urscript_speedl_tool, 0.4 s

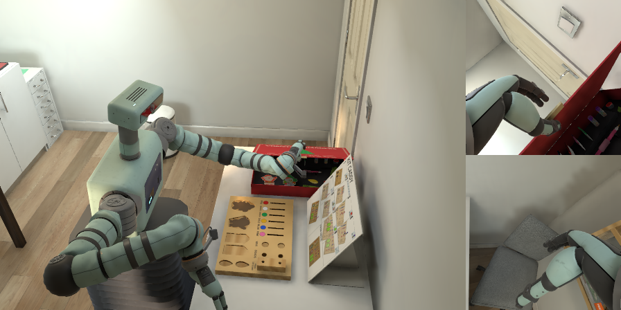R -82 917 636, 0 100 1, 53 1 -85, 81, tips 13 -10 103, 18 89 104, 3 90 105. L 240 1059 1442, 31 72 62, -32 70 -64, 36, tips 13 -15 105, 18 -63 105, 4 -64 105. Base. Camera 1266, -2 59 81, 100 4 0

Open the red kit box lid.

speedl(in_tool([-0.002, 0.001, 0.001, 0.00, 0.00, 0.00]), a=5) # right
rq_move(0) # right
set_thumb([0.000, 0.000, 0.000]) # right
set_index([0.000, 0.000, 0.000]) # right
set_middle([0.000, 0.000, 0.000]) # right
speedl(in_tool([-0.049, -0.223, -0.029, 0.08, 0.08, 0.08]), a=5) # left
rq_move(142) # left
set_thumb([0.000, 0.000, 0.000]) # left
set_index([0.000, 0.000, 0.000]) # left
set_middle([0.000, 0.000, 0.000]) # left
set_base([0.000, 0.000, 0.000])
